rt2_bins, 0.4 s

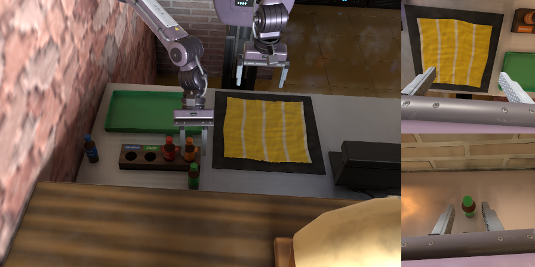R 689 -172 138, 70 6 -71, 9 -100 0, 46. L 512 5 258, 0 0 -100, 0 -100 0, 110. Base. Camera 1371 -138 991, -66 -2 -75, -5 100 3

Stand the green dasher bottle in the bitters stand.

0 132 128 124 128 128 128 148 128 128 128 128 128 128 0 128 128 128
